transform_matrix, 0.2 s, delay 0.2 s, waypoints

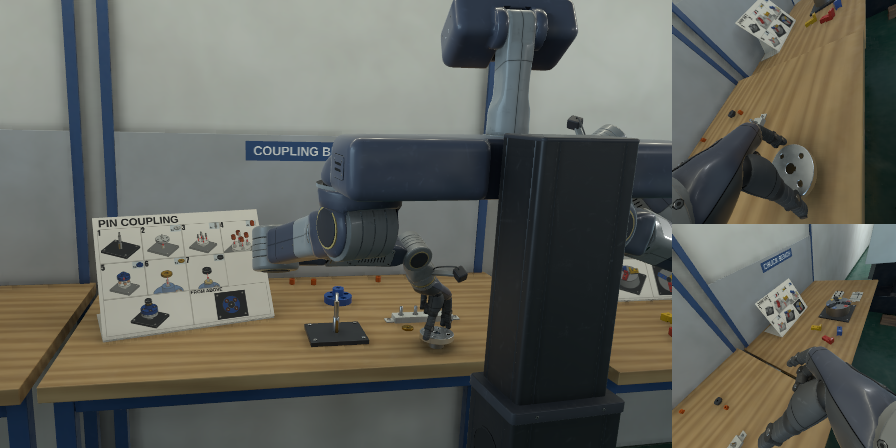R 403 -370 342, 68 30 -67, 27 -95 -15, 72, tips 15 -12 123, 15 105 124, 6 43 74, -10 40 66, -21 39 59. L 437 -102 44, 0 0 -100, -64 77 0, 87, tips 15 4 125, 23 -96 127, 6 -100 126, -10 -40 66, -21 -39 60. Base. Camera -728 451 548, 95 -24 -20, -24 -97 3
right matrix: 0.686 0.269 0.676 0.403 0.077 -0.951 0.300 -0.370 0.723 -0.154 -0.673 0.342; gripper: 0.072; thumb: 0.015 -0.012 0.123; index: 0.015 0.105 0.124; middle: 0.006 0.043 0.074; ring: -0.010 0.040 0.066; little: -0.021 0.039 0.059
left matrix: -0.771 -0.637 -0.002 0.437 -0.637 0.771 0.001 -0.102 0.001 0.003 -1.000 0.044; gripper: 0.087; thumb: 0.015 0.004 0.125; index: 0.023 -0.096 0.127; middle: 0.006 -0.100 0.126; ring: -0.010 -0.040 0.066; little: -0.021 -0.039 0.060
base: 0.000 0.000 0.000

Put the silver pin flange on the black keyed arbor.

right matrix: 0.685 0.270 0.677 0.404 0.078 -0.951 0.300 -0.370 0.724 -0.153 -0.673 0.342; index: 0.015 0.106 0.124; middle: 0.006 0.044 0.075; ring: -0.010 0.040 0.067
left matrix: -0.771 -0.637 -0.002 0.437 -0.637 0.771 0.000 -0.103 0.001 0.001 -1.000 0.035; gripper: 0.085; thumb: 0.015 0.005 0.125; index: 0.023 -0.100 0.125; middle: 0.006 -0.097 0.126; ring: -0.009 -0.040 0.066; little: -0.021 -0.038 0.061
